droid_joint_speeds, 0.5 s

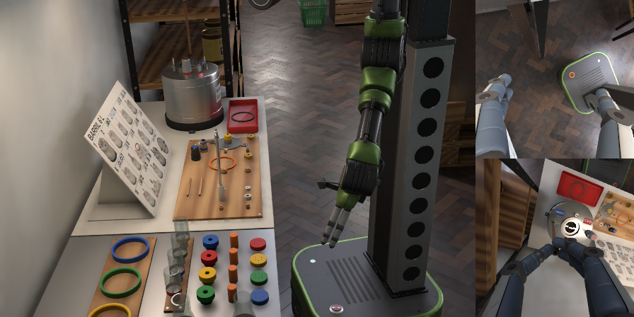R joints 35 28 103 -25 -100 -148, 496 -567 450, -1 4 -100, -19 98 4, 1, tips 0 -10 145, 12 5 145, -12 11 147. L joints 58 -5 64 15 -107 -8, 240 339 12, 21 -27 -94, -52 -84 12, 126, tips 0 75 145, 12 -74 147, -12 -74 147. Torso joints 817. Base. Camera 670 1498 868, -14 -87 -47, -98 19 -6

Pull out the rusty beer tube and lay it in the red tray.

[0.01, -0.02, 0.03, 0.01, -0.01, -0.02, 1.00, 0.000, 0.000, 0.000, 0.000, 0.000, 0.000, 0.000, 0.000, 0.000, 0.00, 0.00, 0.00, 0.00, 0.00, 0.00, 0.00, 0.000, 0.000, 0.000, 0.000, 0.000, 0.000, 0.000, 0.000, 0.000, 0.000, 0.000, 0.000, 0.000]
